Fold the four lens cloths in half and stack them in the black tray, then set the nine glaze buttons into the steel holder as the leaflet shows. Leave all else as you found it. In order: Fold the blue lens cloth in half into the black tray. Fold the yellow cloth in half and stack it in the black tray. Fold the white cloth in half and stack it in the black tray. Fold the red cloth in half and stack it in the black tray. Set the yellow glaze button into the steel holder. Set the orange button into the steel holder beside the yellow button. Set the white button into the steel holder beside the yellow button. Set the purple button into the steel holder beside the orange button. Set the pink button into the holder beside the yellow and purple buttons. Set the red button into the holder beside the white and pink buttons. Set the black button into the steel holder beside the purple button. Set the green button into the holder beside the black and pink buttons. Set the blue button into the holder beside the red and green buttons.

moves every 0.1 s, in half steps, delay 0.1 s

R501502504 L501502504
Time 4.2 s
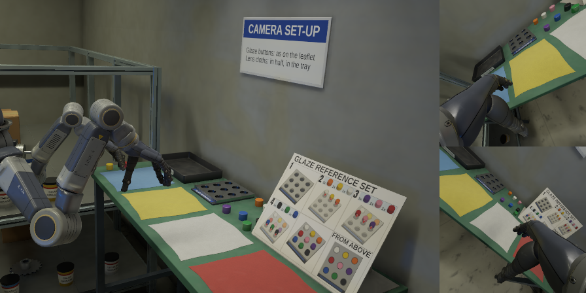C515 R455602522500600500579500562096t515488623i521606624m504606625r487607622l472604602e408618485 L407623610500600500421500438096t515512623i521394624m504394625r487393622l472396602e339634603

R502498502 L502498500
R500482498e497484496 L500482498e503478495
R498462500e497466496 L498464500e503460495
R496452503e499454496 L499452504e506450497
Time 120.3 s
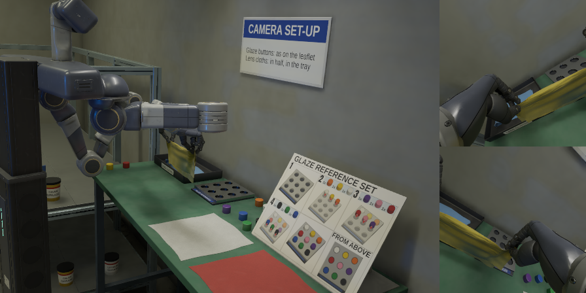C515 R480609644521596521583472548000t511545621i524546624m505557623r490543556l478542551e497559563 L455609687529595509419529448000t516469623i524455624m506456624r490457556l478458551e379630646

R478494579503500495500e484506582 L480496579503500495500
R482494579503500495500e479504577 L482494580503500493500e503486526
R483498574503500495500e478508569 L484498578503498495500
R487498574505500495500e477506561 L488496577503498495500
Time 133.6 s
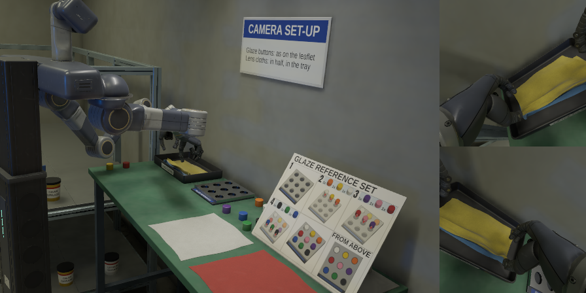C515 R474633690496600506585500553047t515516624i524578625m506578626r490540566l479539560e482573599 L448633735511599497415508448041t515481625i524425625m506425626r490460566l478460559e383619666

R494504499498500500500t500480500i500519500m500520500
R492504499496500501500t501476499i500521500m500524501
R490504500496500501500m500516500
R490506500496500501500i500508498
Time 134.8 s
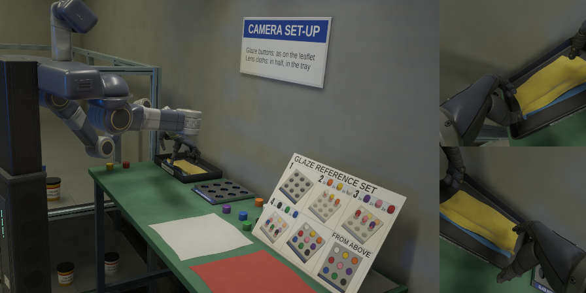C515 R469637692496600498585505552096t516487623i524606624m507607625r490540566l479539560e476574605 L448633735511599497415508448041t515481625i524425625m506425626r490460566l478460559e383619666

R496504499
R498506498
R500510498
R498516498
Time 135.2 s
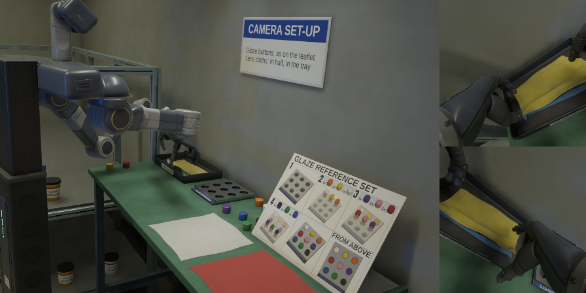C515 R468639692496600497585505552096t516487623i524606624m507607625r490540566l479539560e475575605 L448633735511599497415508448041t515481625i524425625m506425626r490460566l478460559e383619666

R498520498
R497520496
R499520496e496504503
R500520498
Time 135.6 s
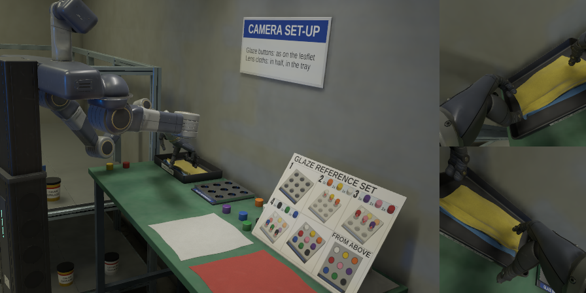C515 R468643692496600497585505552096t516487623i524606624m507607625r490540566l479539560e475577606 L448633735511599497415508448041t515481625i524425625m506425626r490460566l478460559e383619666

R502518498
R500518498
R500514498
R499508496
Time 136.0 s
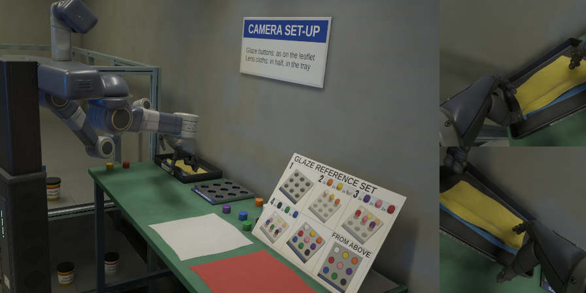C515 R468647692496600497585505552096t516487623i524606624m507607625r490540566l479539560e474579606 L448633735511599497415508448041t515481625i524425625m506425626r490460566l478460559e383619666

hold
hold
R500498498
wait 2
R500500498
R500502498
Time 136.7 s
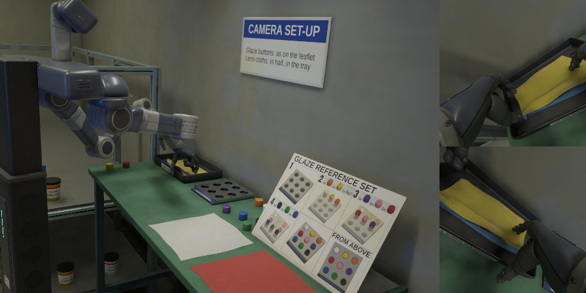C515 R468648692496600497585505552096t516487623i524606624m507607625r490540566l479539560e474579606 L448633735511599497415508448041t515481625i524425625m506425626r490460566l478460559e383619666

R497502496
R497502494
R497502492
R494500491
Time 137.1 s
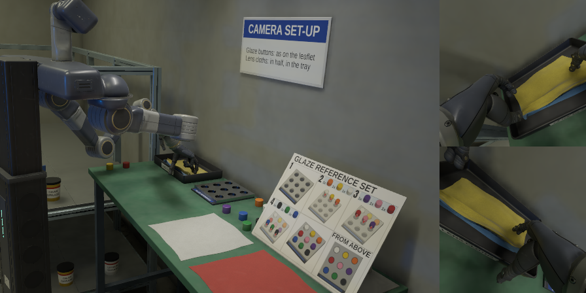C515 R468649692496600497585505552096t516487623i524606624m507607625r490540566l479539560e474580606 L448633735511599497415508448041t515481625i524425625m506425626r490460566l478460559e383619666

R492498489
R492498487
R494498487
R494498487
